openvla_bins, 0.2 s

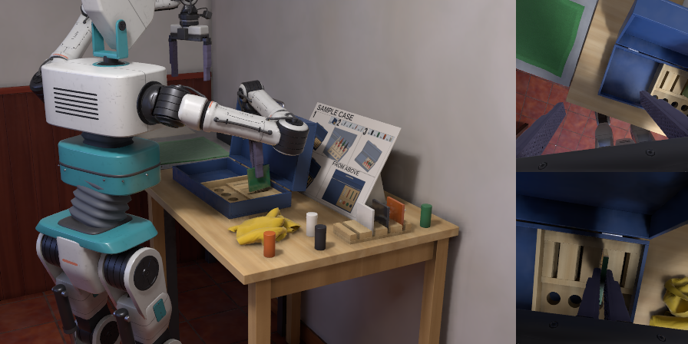R 0 2 2094, 7 93 35, 49 28 -83, 7. L -227 -327 2280, 0 95 31, 83 17 -53, 128. Base. Camera 744, 0 -95 -31

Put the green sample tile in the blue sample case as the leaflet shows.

127 131 129 128 128 128 0 128 128 128 128 128 128 255 128 128 128
